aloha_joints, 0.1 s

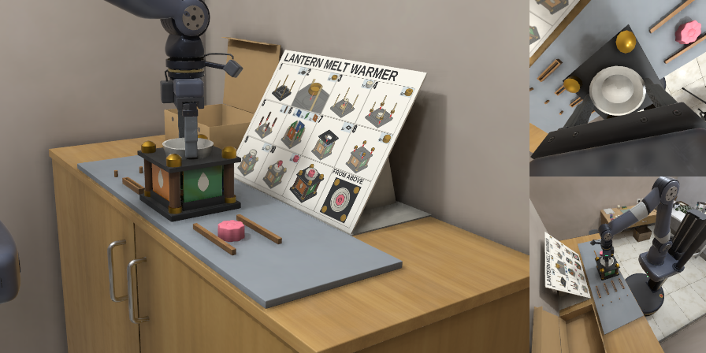R joints 4 27 89 0 64 16, 485 -29 128, 0 0 -100, -34 -94 0, 90. Torso joints 530. Base. Camera -37 -1075 414, 53 80 -29, 84 -55 1
[0.068, 0.463, 1.557, -0.003, 1.122, 0.281, 0.82, 0.530, 0.000, 0.000, 0.000]

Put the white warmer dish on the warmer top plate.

[0.067, 0.466, 1.557, -0.003, 1.119, 0.282, 0.99, 0.530, 0.000, 0.000, 0.000]
